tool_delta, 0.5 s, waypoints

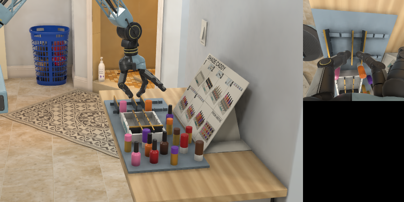R -51 655 1890, 10 99 2, 97 -10 20, 13, tips 0 -19 176, 30 125 157, 0 17 178, -30 124 157. Camera 738, 1 34 94, 100 -4 0

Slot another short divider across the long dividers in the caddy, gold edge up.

R501496525500500500492t500505500i500499500m500495500r500500500
